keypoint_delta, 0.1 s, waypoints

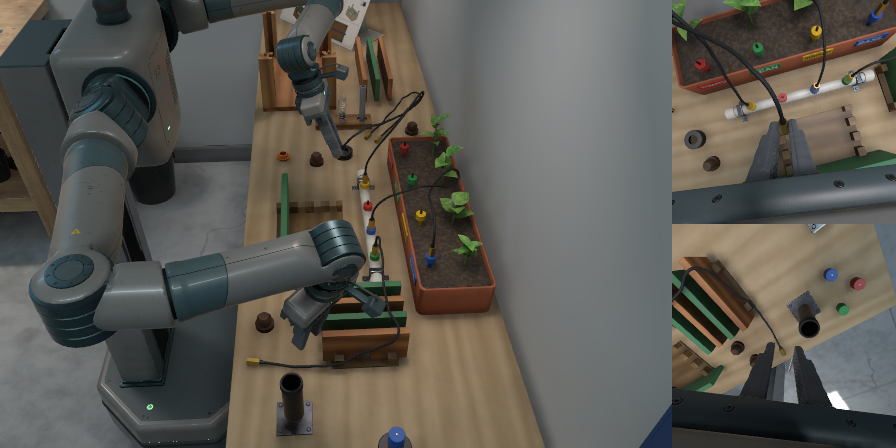R -52 834 615, -20 97 16, -64 0 -77, 28. L 2 831 1161, 34 94 -2, -7 0 -100, 15. Base. Camera 1055, 0 68 73, 100 0 0

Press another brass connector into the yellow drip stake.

R499499502502501497502501498 L556532440572456494574456465 B499501500
